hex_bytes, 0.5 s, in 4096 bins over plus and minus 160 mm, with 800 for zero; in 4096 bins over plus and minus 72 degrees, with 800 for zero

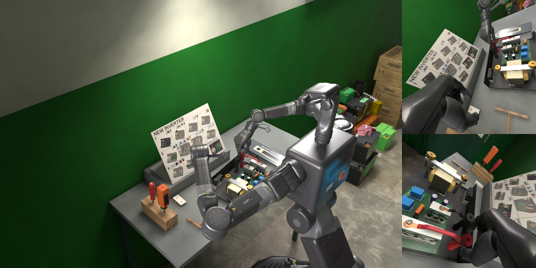R 223 1268 1619, 1 100 1, -79 1 -61, 18, tips 14 23 124, 16 69 126, 7 45 63, -10 43 56, -22 42 51. L 5 1103 1267, 0 100 0, 0 0 -100, 19, tips 15 -23 124, 15 -71 125, 6 -43 74, -10 -40 66, -22 -39 59. Base. Camera 1375, 0 57 82, 100 1 0

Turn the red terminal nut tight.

7F57FC8027F87FB1CFCDE8008008007F380A8007FD7E68698027E585980B7F98457F67FD804800800800CD5800800800800800800800800800800800800800800800800800800
